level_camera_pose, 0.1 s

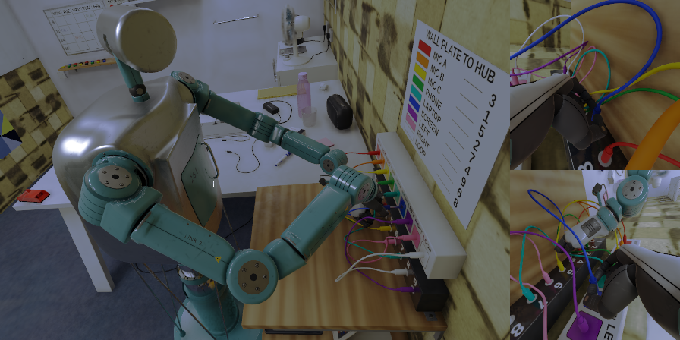R 256 605 557, 63 76 -13, 6 12 99, 2, tips 18 34 107, 18 58 108, 6 45 64. L 263 748 656, 63 77 3, 10 -12 99, 2, tips 18 -34 106, 19 -57 108, 6 -45 63. Base. Camera 778, -9 60 79, 99 15 0
R564651389563576487506512599002t500500500i500500500m500500500 L566687414563577503510488599002t500500500i500500500m500500500 B500500500

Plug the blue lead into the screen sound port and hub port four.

R565651389563576487506512599000t501509496i501491495m500500499 L566687414563577502511488599000t501491495i501509495
